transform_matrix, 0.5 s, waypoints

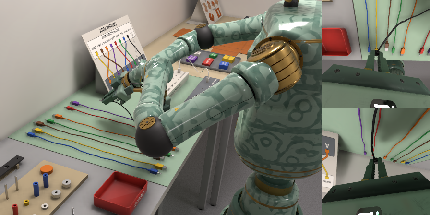R 638 -18 96, 72 -4 -69, -28 89 -35, 11. L 384 161 110, 0 3 -100, -23 -97 -3, 11. Base. Camera 20 1123 729, 30 -84 -45, -93 -37 7
right matrix: -0.630 -0.280 0.725 0.638 -0.448 0.893 -0.044 -0.018 -0.635 -0.352 -0.688 0.096; gripper: 0.011
left matrix: 0.973 -0.230 0.004 0.384 -0.230 -0.973 0.032 0.161 -0.004 -0.032 -0.999 0.110; gripper: 0.011
base: 0.000 0.000 0.000

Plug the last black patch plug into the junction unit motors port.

right matrix: -0.160 -0.674 0.721 0.614 -0.975 0.223 -0.009 -0.048 -0.155 -0.704 -0.693 0.129; gripper: 0.000
left matrix: 0.951 -0.046 0.306 0.436 -0.049 -0.999 0.001 0.148 0.306 -0.016 -0.952 0.128; gripper: 0.000
